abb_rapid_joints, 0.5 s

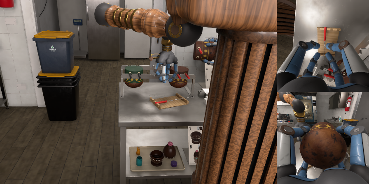R joints 57 43 -69 92 122 -60 63, 745 -105 338, 21 98 0, 69 -15 -71, 125, tips 0 -70 179, 71 1 179, 0 75 179, -72 1 179. L joints 45 92 -106 111 89 -74 -49, 620 178 187, -4 -3 -100, 39 92 -5, 34, tips 0 27 179, 27 0 179, 0 -27 178, -27 0 179. Torso joints 460. Base. Camera -732 461 697, 91 -8 -41, -7 -100 3
T_ROB_R: MoveAbsJ [56.6,43.3,-68.9,91.8,122.1,-60.4,62.8], vmax, fine, tool0;
T_ROB_R: g_MoveTo 125.1;
T_ROB_R: Set_thumb [0.0,-70.0,178.8];
T_ROB_R: Set_index [71.0,1.4,178.7];
T_ROB_R: Set_middle [-0.4,74.7,179.0];
T_ROB_R: Set_ring [-72.3,1.4,178.8];
T_ROB_L: MoveAbsJ [45.5,92.2,-105.6,110.7,89.3,-73.9,-48.5], vmax, fine, tool0;
T_ROB_L: g_MoveTo 34.4;
T_ROB_L: Set_thumb [0.0,27.0,178.5];
T_ROB_L: Set_index [27.4,-0.4,179.1];
T_ROB_L: Set_middle [0.3,-27.0,178.5];
T_ROB_L: Set_ring [-27.4,0.5,179.1];
Set_torso [460.2];
Set_base [0.0,0.0,0.0];

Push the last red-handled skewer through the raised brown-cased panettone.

T_ROB_R: MoveAbsJ [56.7,43.4,-68.8,92.0,122.2,-60.3,63.0], vmax, fine, tool0;
T_ROB_R: g_MoveTo 109.6;
T_ROB_R: Set_thumb [-1.0,-65.5,178.5];
T_ROB_R: Set_index [62.0,2.3,178.7];
T_ROB_R: Set_middle [0.6,61.4,178.6];
T_ROB_R: Set_ring [-59.4,1.1,177.8];
T_ROB_L: MoveAbsJ [44.2,86.3,-114.1,107.8,78.3,-68.1,-48.8], vmax, fine, tool0;
T_ROB_L: Set_thumb [0.0,26.5,178.5];
T_ROB_L: Set_index [27.3,-0.3,179.2];
T_ROB_L: Set_middle [0.3,-27.1,178.5];
T_ROB_L: Set_ring [-27.3,0.4,179.2];
Set_torso [458.1];
Set_base [0.0,-0.1,0.0];
